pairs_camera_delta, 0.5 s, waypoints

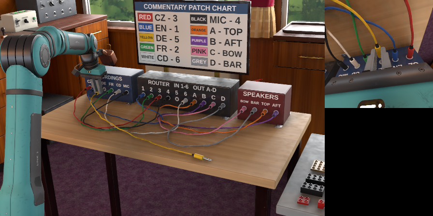R -282 -78 1855, 16 83 53, -88 -13 46, 12. Camera 648, -5 -93 -36

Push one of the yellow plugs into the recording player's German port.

position x=+10 y=-8 z=+18 rotation rx=+0.1 ry=+0.0 rz=+0.0 grip=-12
